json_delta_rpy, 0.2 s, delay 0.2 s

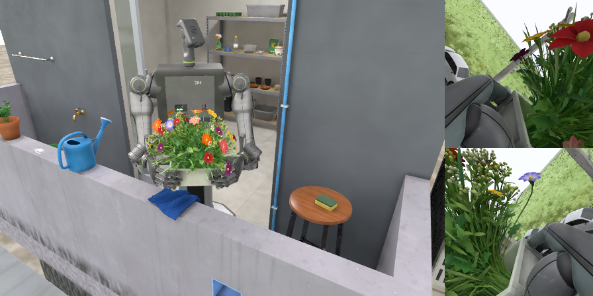R 642 -38 1055, 20 97 -10, 98 -20 1, 90, tips 18 -5 148, 25 107 151, 5 98 150, -15 101 145, -33 106 130. L 644 82 1052, 19 -98 -7, -98 -19 2, 96, tips 18 17 145, 25 -97 149, 5 -96 149, -15 -96 145, -33 -102 130. Camera 1701 44 1665, -90 7 -44, 8 100 0

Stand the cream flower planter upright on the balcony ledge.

{"right": {"grip": 0.65, "ring": {"ring_x": 0.0, "ring_y": -2.8, "ring_z": 0.0}}, "left": {"grip": 0.43, "thumb": {"thumb_x": 0.1, "thumb_y": -33.6, "thumb_z": 2.3}, "index": {"index_x": -0.5, "index_y": 16.9, "index_z": -3.0}, "middle": {"middle_x": 0.0, "middle_y": 7.9, "middle_z": -1.8}, "ring": {"ring_x": -0.1, "ring_y": 0.3, "ring_z": -0.8}, "little": {"little_x": 0.6, "little_y": -1.5, "little_z": 0.2}}}
